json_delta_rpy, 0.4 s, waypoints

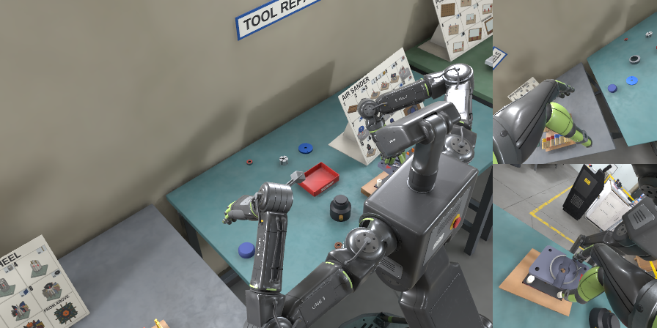R 260 -305 1001, -3 -5 -100, -99 16 2, 70, tips 15 8 125, 23 94 128, 6 92 125, -10 43 56, -22 42 51. L 290 340 1249, 0 0 -100, -100 0 0, 96, tips 15 12 123, 21 -106 124, 4 -106 125, -13 -107 122, -28 -104 102. Base. Camera -340 879 2266, 55 -47 -69, -72 -69 -10

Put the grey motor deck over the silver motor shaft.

{"right": {"position": {"x": 2.9, "y": 2.8, "z": -10.0}, "rotation": {"roll": -7.2, "pitch": 2.5, "yaw": 0.6}, "grip": 0.58, "thumb": {"thumb_x": 1.2, "thumb_y": 28.8, "thumb_z": -4.0}, "index": {"index_x": 0.1, "index_y": -5.9, "index_z": 0.5}, "middle": {"middle_x": 0.4, "middle_y": -18.2, "middle_z": -1.8}, "ring": {"ring_x": -0.2, "ring_y": -0.2, "ring_z": 0.1}, "little": {"little_x": 0.5, "little_y": -0.4, "little_z": 0.4}}, "left": {"position": {"x": 0.7, "y": 0.5, "z": -0.3}, "rotation": {"roll": 0.0, "pitch": 0.1, "yaw": 0.0}, "thumb": {"thumb_x": 0.0, "thumb_y": -0.1, "thumb_z": 0.0}}, "base": {"forward": -0.3, "left": 0.0, "turn_left": 0.0}}
